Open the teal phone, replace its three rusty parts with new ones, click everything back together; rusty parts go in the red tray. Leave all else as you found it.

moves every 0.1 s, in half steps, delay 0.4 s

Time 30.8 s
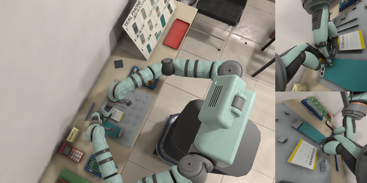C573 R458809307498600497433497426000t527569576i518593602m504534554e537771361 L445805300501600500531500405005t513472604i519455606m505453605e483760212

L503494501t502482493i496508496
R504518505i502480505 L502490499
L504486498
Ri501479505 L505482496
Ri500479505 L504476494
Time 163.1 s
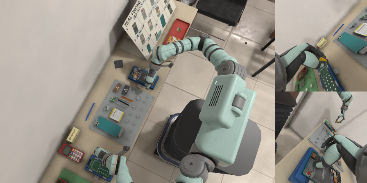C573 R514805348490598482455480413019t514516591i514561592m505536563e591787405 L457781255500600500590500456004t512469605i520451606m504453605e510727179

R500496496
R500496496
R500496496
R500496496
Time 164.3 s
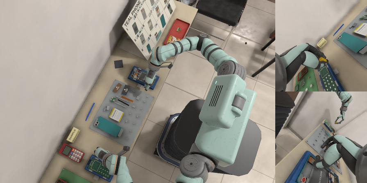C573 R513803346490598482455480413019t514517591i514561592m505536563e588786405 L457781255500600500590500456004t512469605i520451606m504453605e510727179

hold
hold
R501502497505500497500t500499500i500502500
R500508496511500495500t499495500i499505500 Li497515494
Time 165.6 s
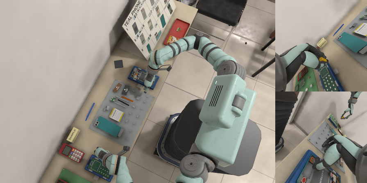C573 R513805345498600496453496412026t513512591i513566592m505536563e582783405 L457781255500600500590500456004t512469605i521452606m504453605e510727179

R505508497
R504508498
R503504501502500499500
hold
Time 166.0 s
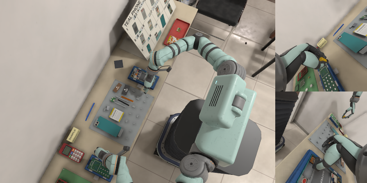C573 R513806345498600497453496412026t513512591i513566592m505536563e582783405 L457781255500600500590500456004t512469605i521452606m504453605e510727179

R503498505
R504498509
R507498510
R507498510t500498500
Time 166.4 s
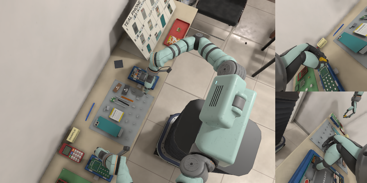C573 R513808345499600498453497412026t513513590i513566592m505536563e583784404 L457781255500600500590500456004t512469605i521452606m504453605e510727179

R507498510
R507498510t501498500
R507498510t501498500
R506498508
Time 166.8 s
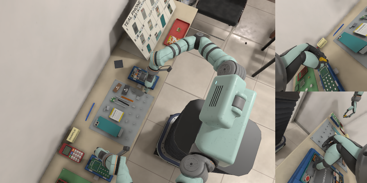C573 R514808346499600498453497412025t513514590i513566592m505536563e583783405 L457781255500600500590500456004t512469605i521452606m504453605e510727179

R504500505t501498501
R503498503
R502492499t499500500 Li496515493
R501488497t499501500
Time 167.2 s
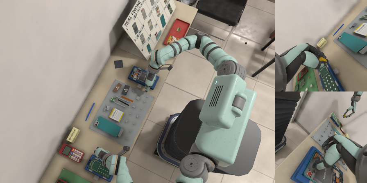C573 R515807348499600498453497412026t513512590i513566592m505536563e585783406 L457781255500600500590500456004t512469605i521452606m504453605e510727179

R501484497
R502482499
R502488499
hold
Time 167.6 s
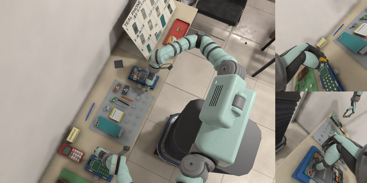C573 R515807349499600498453497412027t513511591i513566592m505536563e586782406 L457781256500600500590500456004t512469605i520452606m504453605e510727179

hold
R498490490498500501500t500498500i500503500
R490484478496500502500t500493504i500508505
R487488471495500503500t500489510i500513512
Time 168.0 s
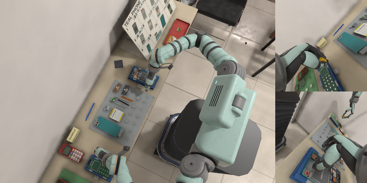C573 R515805348499600498453497412026t513512591i513566592m505536563e585781407 L457781255500600500590500456004t512469605i520452605m504453605e510727179

R487492473495500503500t500487512i500514512
R492496484t502490509
Rt500495504
hold
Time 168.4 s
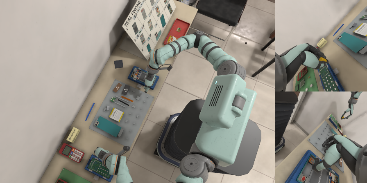C573 R513803345498600496453495412033t513508593i513571595m505536563e582781406 L457781256500600500590500456004t512469605i520452605m504453605e510727179

Rt499500500
hold
R503502501508500498500
R503508501514500496500
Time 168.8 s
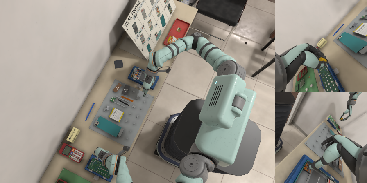C573 R511803342497600494453493412051t514496604i513583605m505536563e580782404 L457781255500600500590500456004t512469605i520452605m504453605e510727179

R502508499509500496500
R502506499
hold
R503502501t500501501
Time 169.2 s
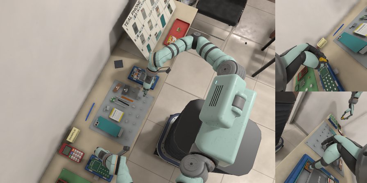C573 R511804342498600498453497412051t513497604i513583605m505536563e579781404 L457781255500600500590500456004t512470605i520452605m504453605e510727179

R502502504
R503502507e505510497
R506502508
R506502508
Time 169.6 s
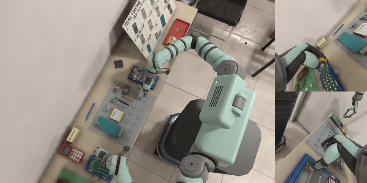C573 R511805342500600501453501412052t513495604i513583605m505536563e577780404 L457781255500600500590500456004t512470605i520452605m504453605e510727179

R507502510
R506500508
R506502508t499498499
R505500506
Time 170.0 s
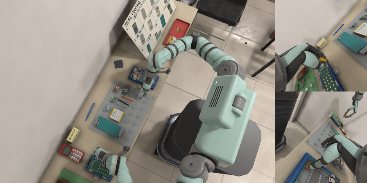C573 R512804343500600501453501412050t513497605i513583605m505536563e578780404 L457781255500600500590500456004t512470605i520452605m504453605e510727179

Rt500498499
Rt500498500
R502494499
R502490499t500499500
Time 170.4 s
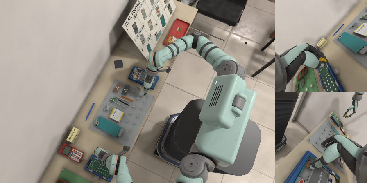C573 R512805345500600501453501412050t513497605i513583605m505536563e579780405 L457781255500600500590500456004t512470605i520452605m504453605e510727179

R501488497
R501488497t500501500
R502492499
hold
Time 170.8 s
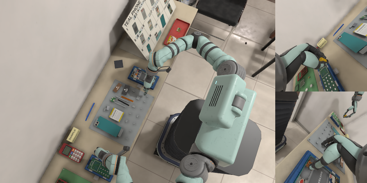C573 R512804345500600501453501412052t512495604i513583605m505536563e580780405 L457781255500600500590500456004t512470605i520452605m504453605e510727179

hold
Rt501504498i500494495
Rt500508493i500488488
Rt500512487i500488487
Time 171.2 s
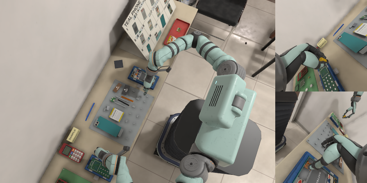C573 R512803344500600500453500412051t512496604i513583605m505536563e579779405 L457781255500600500590500456004t512470605i520452605m504453605e510727179

Rt500510488i501490491
Rt500510492i501490496
Rt501509497i501492499
hold
Rt501507498i501494498m500500499
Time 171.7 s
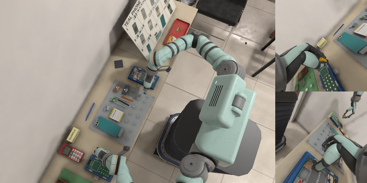C573 R512803344500600500453500412033t513507596i513569593m505536563e579779405 L457781255500600500590500456004t512470605i520452605m504453605e510727179

Rt500499500i500499500m500501500
Rt500501500
Ri500498500
Rt501512496i502488495m500500498
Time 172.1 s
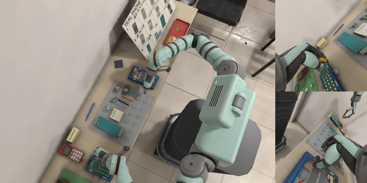C573 R512803344500600500453500412019t514516591i514560591m505536563e579779405 L457781255500600500590500456004t512470605i520452605m504453605e510727179

Rt500501500i500501500m500499500
hold
Rm500500501
Ri499503501
hold
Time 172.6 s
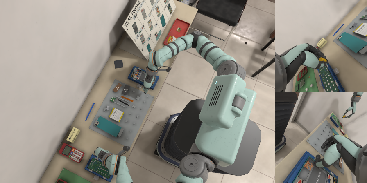C573 R512803344500600500453500412013t514520590i515555590m505537562e579779405 L457781255500600500590500456005t512470605i520452605m504453605e510727179

hold
hold
hold
hold
hold
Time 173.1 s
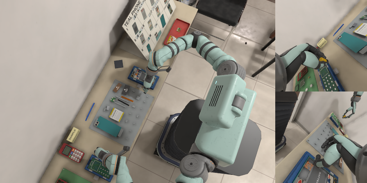C573 R512803344500600500453500412017t514519590i514560591m505537562e579779405 L457781255500600500590500456005t512470605i520452605m504453605e510727179

R504494505
R509492514496500502500
R514494525493500503500
R518498529489500505500
R519502531489500505500
R518506534489500505500
R514504526492500506500
hold
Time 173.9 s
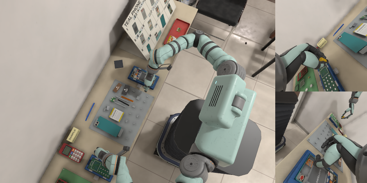C573 R513802347499600498453497412017t514519590i514560591m505537562e582779407 L457781255500600500590500456005t512470605i520452605m504453605e510727179

hold
hold
R502498499
hold
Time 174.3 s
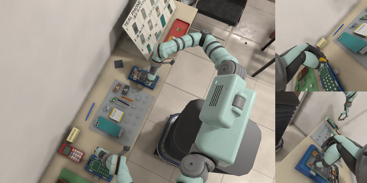C573 R517803353494599490453488412017t514519590i514560591m505537562e592782408 L457781256500600500590500456005t512470605i520452605m504453605e510727179

hold
R502498499
hold
R502498499 Lt503482493i497514494m501506497
hold
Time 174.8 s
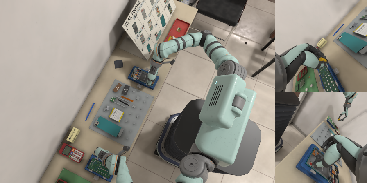C573 R517803354494599490453488412017t514519590i514560591m505537562e592782408 L457781256500600500590500456005t512470605i520452605m504453605e510727179

R502500499
R502512499499500498500
R500524500 Lm500505498
R501520502e501520488
R503510501
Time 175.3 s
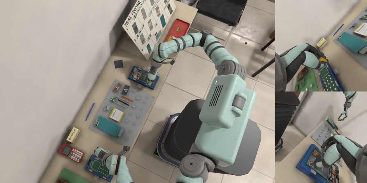C573 R517804353494599490453488412017t514519590i514560591m505537562e592782408 L457781256500600500590500456005t512470605i520452605m505453605e510727179

hold
R502504499
hold
hold
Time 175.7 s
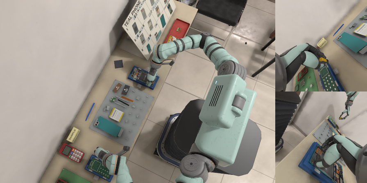C573 R517808354495599489453488412016t514519590i514560591m505537562e593785407 L457781256500600500590500456005t512470605i520452605m505452605e510727179

Rt501503500i500497500
Rt501505500i501495500
hold
R503502501i501495500
Ri500495500
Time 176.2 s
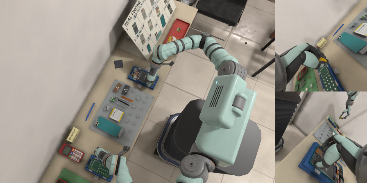C573 R517808353495599490453489412017t513519590i514560591m505537562e592785407 L457781255500600500590500456005t512470605i520452605m505452605e510727179

Rt500502500
Rt500502500i500495500
Rt500503500i500495500
Rt500504500i501495500
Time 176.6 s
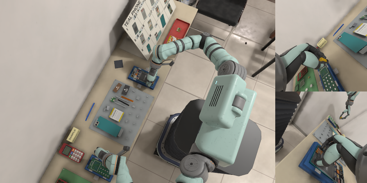C573 R517808353495599490453488412010t514523591i515555591m505537562e592786407 L457781255500600500590500456005t512470605i520452605m505452605e510727179

Rt500500499i500499499 Lt505482493m500506497
Rt500503498i501497497m500500498
Rm500500497
Ri501496498
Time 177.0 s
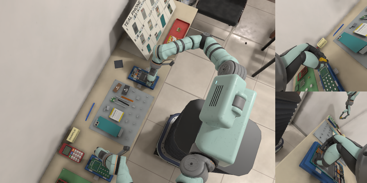C573 R517809353495599489453488412006t515525591i515550592m505537562e593786406 L457781256500600500590500456005t512470605i520452605m505452605e510727179

Rt500504499m500500497
Rt500502499i500497499
Rm500500497
hold
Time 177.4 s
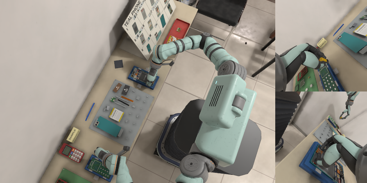C573 R517809353495599489453488412006t515525590i515550591m505537561e593786406 L457781255500600500590500456005t512470605i520452605m506452605e510727179

Rm500500499
R503494501
R503490501
R502486499
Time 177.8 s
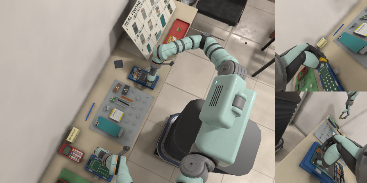C573 R517809353495599489453488412006t515525590i515550592m505537558e593786406 L457781256500600500590500456005t512470605i520452605m506452605e510727179

R502484499
R502480499
R502480499
R503486501
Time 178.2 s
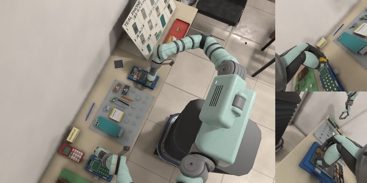C573 R517808354495599489453488412006t515525590i515550592m505537557e593785407 L457781256500600500590500456005t512470605i520452605m506452605e510727179

hold
hold
hold
R509478514
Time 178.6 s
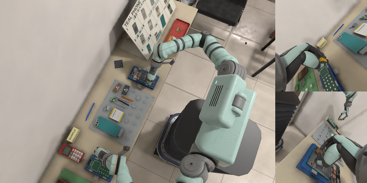C573 R517804353495599489453488412006t515525590i515550592m505537557e592783408 L457781255500600500590500456005t512470605i520452605m506452605e510727179

R517460532
R531468558
R542486582
R547496593
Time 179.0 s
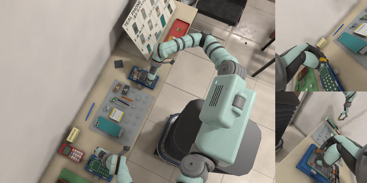C573 R517803354495599489453488412006t515525590i515550592m505537557e592783408 L457781256500600500590500456005t513470605i520452605m506452605e510727179

R547498593i501496498e564482510
R545498594t501503499m500500499
R545500594i501495498m500500498
R547500593t500504499
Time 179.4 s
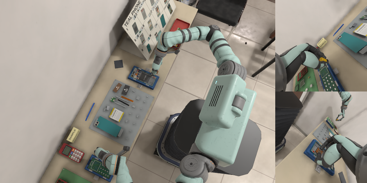C573 R524798368494599489453488412006t515525590i515550592m505537557e601776413 L457781255500600500590500456005t513470605i520452605m506452605e510727179

R547498593m500500498
R545498594t500505498m500501498
R546500595
R548500595
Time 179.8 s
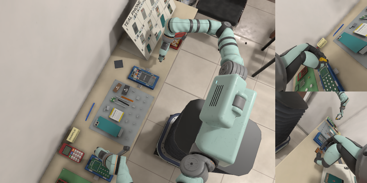C573 R534798389494599489453487412006t515525591i515550591m505537555e615771414 L457781256500600500590500456005t513470605i520452605m506452605e510727179

R547498593
R546502589
R543506584
R534514564
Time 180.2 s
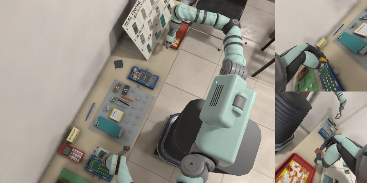C573 R544798409494599488453487413006t515525591i515549591m505538553e623765415 L457781256500600500590500456005t513470605i520452605m506452605e510727179

R522524543
R513534523
R507538510
R503538503t500504498
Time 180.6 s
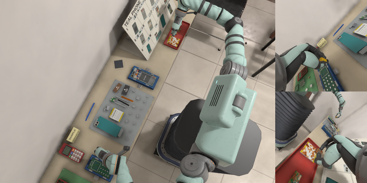C573 R554799428494599488453487413006t515525591i515549591m505538553e625762415 L457781256500600500590500456005t513470605i520452605m506453605e510727179

R502534499t500503499i500498499m500500501
R501520497t500502499m500499502
Rm500499503
hold
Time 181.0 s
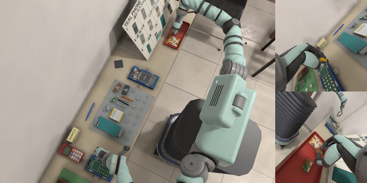C573 R556806433494599488453487413006t515525591i515549591m505538553e623765415 L457781256500600500590500456005t513470605i520452605m506453605e510727179

hold
Rt500501500i500499500
Rt500500501i500499500m500500499
Rt500499500i500501500
Rt500498500i500502500
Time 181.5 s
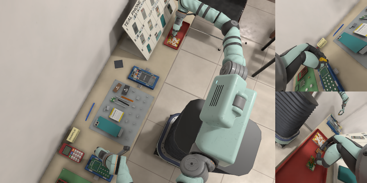C573 R556811433495599489453488412006t515525591i515550592m505537556e623768414 L457781256500600500590500456005t513470605i520452605m506453605e510727179

Rt500497500i500503500
Rt500496500i500504500
Rt499497500i499506500m500500503
Rm500500505
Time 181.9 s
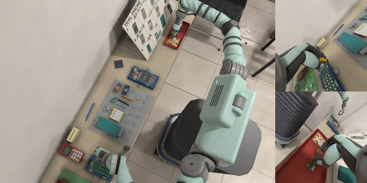C573 R556811433495599489453488412006t515525591i515550592m505537555e623768414 L457781256500600500590500456005t513470605i520452605m506453605e510727179

Rm500500505
Rm500500504
Rt500501500i500501500
Rm500500502
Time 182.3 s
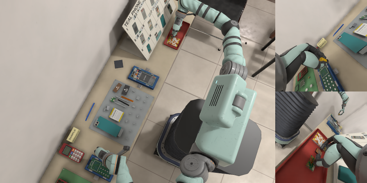C573 R556811433495599489453488412012t515521591i515554592m505537556e623768414 L457781256500600500590500456005t513470605i520452605m506453605e510727179

hold
hold
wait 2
R501496497
Lt503482493i497513495
